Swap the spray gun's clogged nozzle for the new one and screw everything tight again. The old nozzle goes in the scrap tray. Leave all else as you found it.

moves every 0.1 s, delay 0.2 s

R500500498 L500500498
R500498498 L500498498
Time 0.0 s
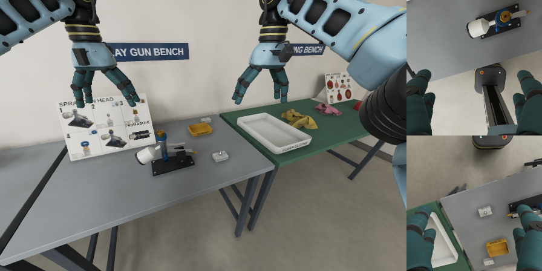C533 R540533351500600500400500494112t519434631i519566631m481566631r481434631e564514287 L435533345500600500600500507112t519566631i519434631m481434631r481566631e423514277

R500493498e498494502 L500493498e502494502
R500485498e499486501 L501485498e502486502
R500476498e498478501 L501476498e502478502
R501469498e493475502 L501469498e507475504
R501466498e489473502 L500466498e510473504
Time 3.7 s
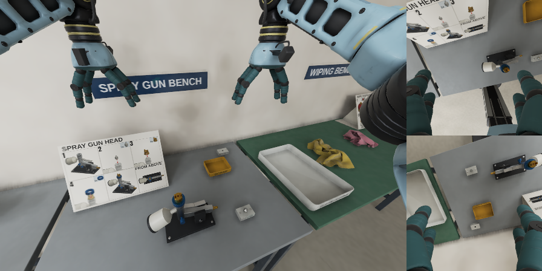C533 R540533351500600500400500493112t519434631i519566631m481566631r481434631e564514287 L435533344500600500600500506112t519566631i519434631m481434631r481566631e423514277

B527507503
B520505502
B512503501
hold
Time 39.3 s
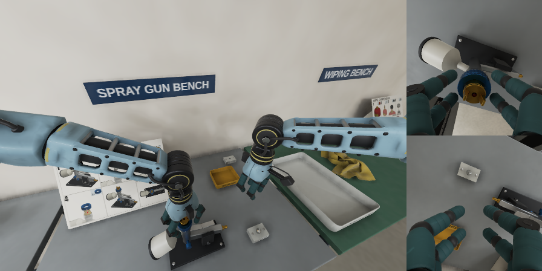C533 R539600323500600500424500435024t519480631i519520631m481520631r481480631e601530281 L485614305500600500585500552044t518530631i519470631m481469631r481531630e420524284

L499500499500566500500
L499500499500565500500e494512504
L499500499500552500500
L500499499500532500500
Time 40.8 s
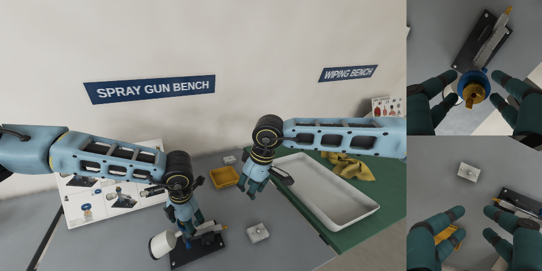C533 R539600323500600500424500435024t519480631i519520631m481520631r481480631e601530281 L485614305500600500578500437044t518530631i519470631m481469631r481531630e416531287

Lt500489500i500511500m500511500r500489500
hold
Lt500490500i500510500m500511500r500489500
Lt500497499i500507498m500506499r500494499
Lt500484493i500526488m500525489r500475489
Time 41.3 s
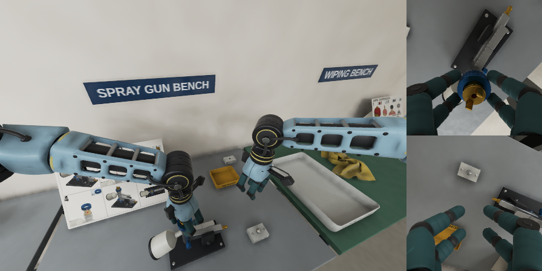C533 R539600323500600500424500435024t519480631i519520631m481520631r481480631e601530281 L485614305500600500578500437030t518523631i519477631m481476631r481524631e416531287

Lt500477489i500536481m500535482r500465482
L499500499500496499500i500534482m500533483
L499499499500490499500r500468483
L500499499500478500500t499480491
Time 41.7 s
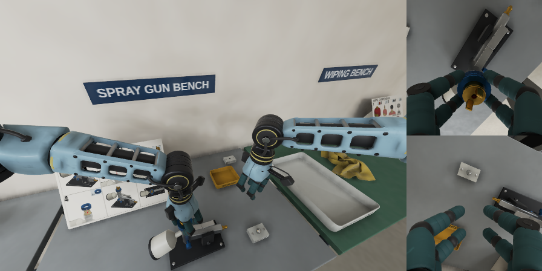C533 R539600323500600500424500435024t519480631i519520631m481520631r481480631e601530280 L485614305500600500578500437023t519519630i519480630m481480630r481520630e416531287

L500499499500465500500
L500499499500454500500e505490497
L500499499500446500500t499479490i500535480m500533481r500466481
L500498499500441500500t499476488i500538476m500537477r500462477
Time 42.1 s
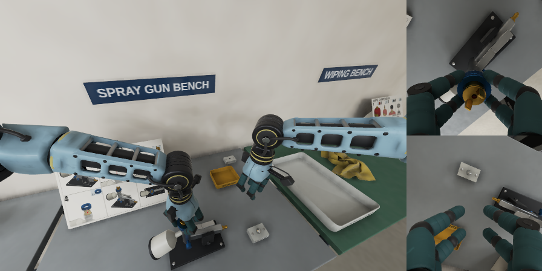C533 R539600323500600500424500435024t519480631i519520631m481520631r481480631e601530281 L485614305500600500589500455022t519519629i519480630m481480630r481520630e416531287

L500498499500439500500t499473486i500542472m500541473r500459473
L499498499500438500500t499472485i500542471m500542472r500459472
L499498499500439500500m500542471r500461473e509485494
L499498499500451500500i500540472
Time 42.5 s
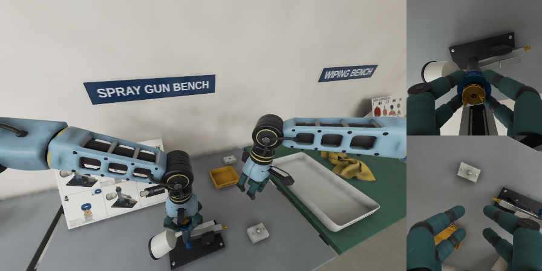C533 R539600323500600500424500435024t519480631i519520631m481520631r481480631e601530281 L485614305500600500598500517019t520518629i519483629m481481630r481517629e418527285

L499499499500470501500
L500499498
hold
Lt498478490i501535479m501535479r501466480
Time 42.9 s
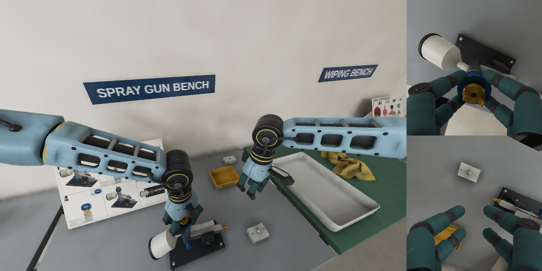C533 R539600323500600500424500435024t519480631i519520631m481520631r481480631e601530281 L485614305500600500572500569019t520518629i519482629m481481629r481517629e420522283

Lt498482492i501530484m501530484r501471484
L499500499t499487495i501522490m501522490r501479490
L499501499t500496499i500507498m500507498r500493498
L499500499500502500500t500501500i500499500m500499500r500500499
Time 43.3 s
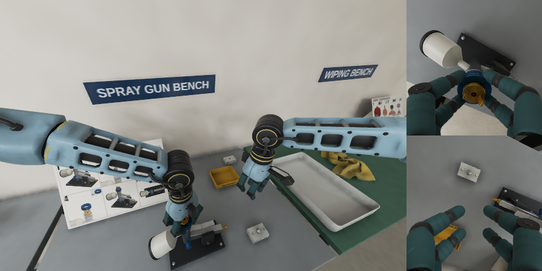C533 R539600323500600500424500435024t519480631i519520631m481520631r481480631e601530281 L485614305500600500570500571020t520518629i519482630m481481630r481518630e421522283

L499495499501510499500t500503500i500498500m500497500r500502500
L500490498501520499500t499505500i500496500m500495500r500504500
L501486494500531500500t499509501i500492500m500491500r500508500
L502487490500535500500t499511502i500491501m500490501r500509501
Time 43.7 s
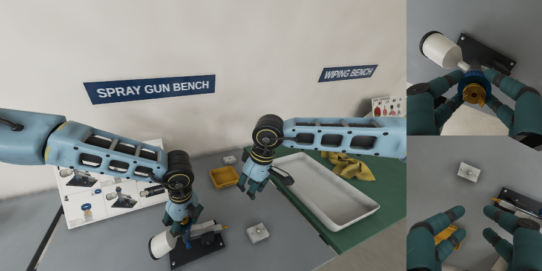C533 R539600323500600500424500435024t519480631i519520631m481520631r481480631e601530281 L485613305500600500572500569026t521521629i519478630m481479630r481522630e421522283

L503490487500529500500t498506502i500494501m500494501
L503494486500520500500t499502501r500503501
L502497490500510500500t499499500
L501499494
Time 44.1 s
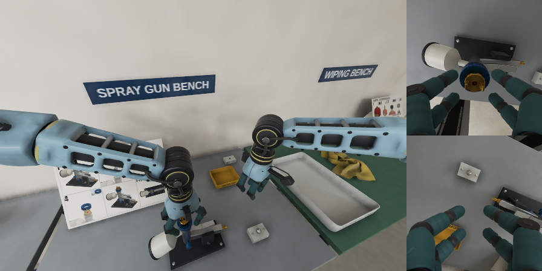C533 R539600323500600500424500435024t519480631i519520631m481520631r481480631e601530281 L486609303500600500592500540045t520531631i519470631m481470631r481530631e418523283

hold
hold
hold
Lt500493500i500507500m500507500r500493500
